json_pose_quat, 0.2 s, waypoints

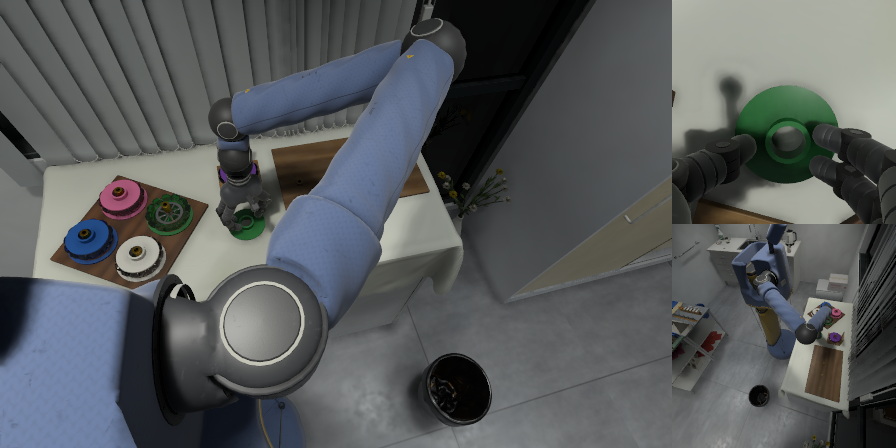R 562 -170 945, -1 3 -100, -38 92 3, 48, tips 0 -36 176, 15 35 178, -15 35 178. Base. Camera -48 -267 1908, 50 -14 -86, -16 -99 7
{"arm": {"position": [0.562, -0.170, 0.945], "rotation": [0.005, 0.195, -0.981, -0.014], "gripper": 0.048, "thumb": [0.000, -0.036, 0.176], "index": [0.015, 0.035, 0.178], "middle": [-0.015, 0.035, 0.178]}, "base": [0.000, 0.000, 0.000]}

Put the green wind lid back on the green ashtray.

{"arm": {"position": [0.562, -0.169, 0.933], "rotation": [0.002, 0.195, -0.981, -0.015], "thumb": [0.000, -0.035, 0.177], "index": [0.015, 0.034, 0.178]}}
